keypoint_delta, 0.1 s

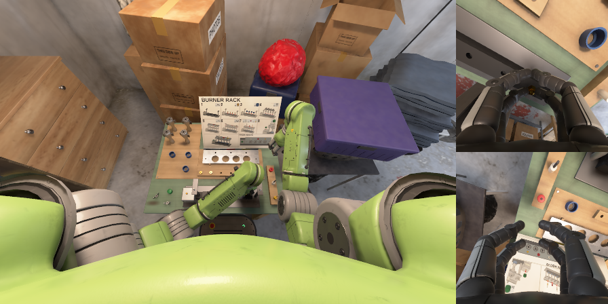R 245 652 359, 0 100 0, -94 0 -35, 22, tips 19 -19 146, 18 19 147, -18 19 147, -18 -19 146. L 77 755 181, 0 100 0, 87 0 50, 0, tips 18 5 145, 18 -8 145, -18 -12 145, -18 12 145. Base. Head 0 62. Camera 806, 0 88 47, 100 0 0

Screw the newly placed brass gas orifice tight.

R500500500504500502496500498t500501500i500500500m500501500r500500500 L500498500499500500500500499t500500499i500502500m500504499r500496499 B500500500
